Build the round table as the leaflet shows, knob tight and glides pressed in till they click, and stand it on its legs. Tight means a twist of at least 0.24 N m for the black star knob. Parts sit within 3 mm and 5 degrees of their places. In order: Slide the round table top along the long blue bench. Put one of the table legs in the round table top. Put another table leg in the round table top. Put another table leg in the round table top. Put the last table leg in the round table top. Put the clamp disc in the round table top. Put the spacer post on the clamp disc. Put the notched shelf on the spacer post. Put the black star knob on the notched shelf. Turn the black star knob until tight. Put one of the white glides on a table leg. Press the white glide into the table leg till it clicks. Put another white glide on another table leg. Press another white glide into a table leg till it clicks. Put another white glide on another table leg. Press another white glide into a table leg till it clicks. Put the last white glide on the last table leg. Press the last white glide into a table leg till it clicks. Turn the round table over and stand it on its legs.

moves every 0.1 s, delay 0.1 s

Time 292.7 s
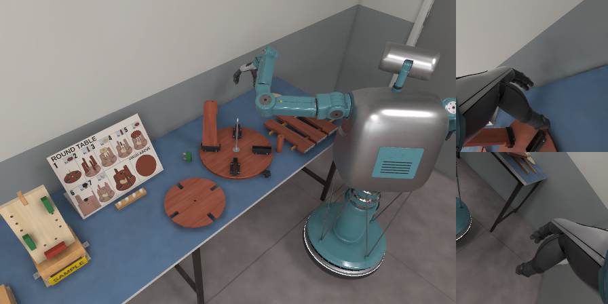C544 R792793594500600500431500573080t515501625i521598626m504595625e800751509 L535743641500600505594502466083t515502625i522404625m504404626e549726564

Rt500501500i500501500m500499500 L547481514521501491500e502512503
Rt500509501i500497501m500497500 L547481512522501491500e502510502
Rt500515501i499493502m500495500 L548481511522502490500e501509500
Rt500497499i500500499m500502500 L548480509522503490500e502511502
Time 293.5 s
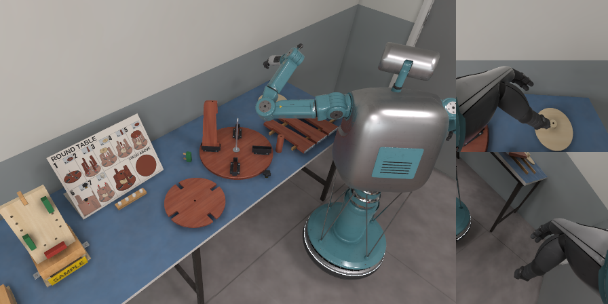C544 R792793594500600500431500573082t515499624i521596626m504596625e800751509 L573727652524577559592501462083t515502625i522404625m504404626e551735567

hold
L500500500
hold
R500497500e500498500 L500497499e501500501
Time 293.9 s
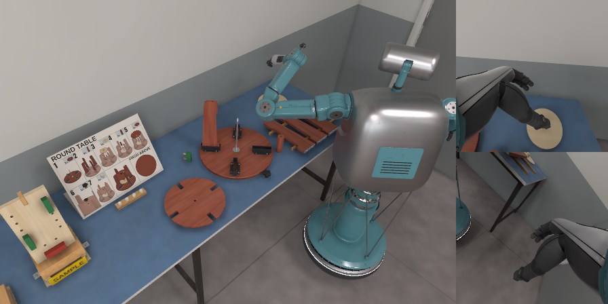C544 R792793594500600500431500573083t515497624i521596626m504596625e800751509 L575726652526574561592500461083t515502625i522404625m504404626e551736567

R500490500e498497500 L499490499e503498503
R500481499e497494501 L499481499501500500500e505492504
R500475499e498490501 L500474499e506486506
R500472500e500487502 L500472499e506483508
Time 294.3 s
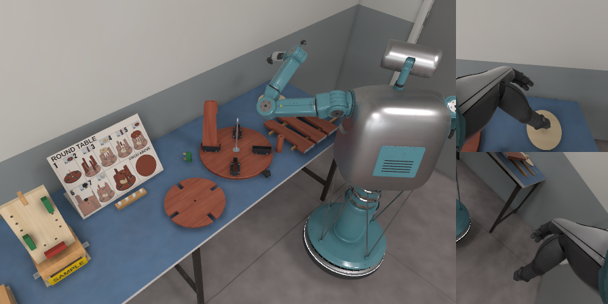C544 R792787594500600500431500573083t515497624i521596626m504596625e799750509 L575720652526574562592500461083t515502625i522404625m504404626e552734569

R500476500500500500500e500486502 L501476500e506485507
R500480501e500485501 L500481501e507488507
R500483500e500486501 L500484502e509492507
R501488501e499487501 L500489502e511497506
